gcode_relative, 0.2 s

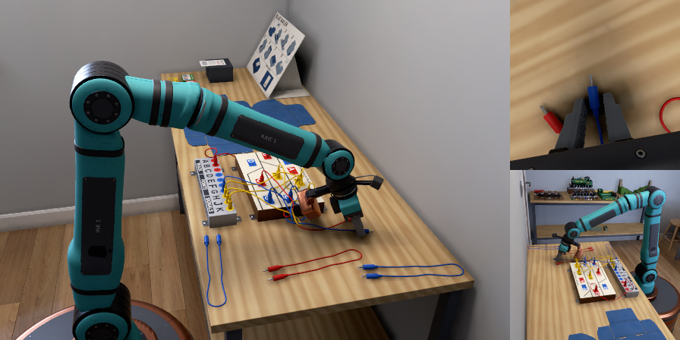R 722 -165 816, 36 -18 -92, -44 -90 0, 22. Camera 20 -981 1604, 37 78 -51, 90 -43 1

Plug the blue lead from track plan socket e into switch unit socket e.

G91 G1 X0.6 Y-0.4 Z0.0 A0.0 B0.0 C0.0 S0.1
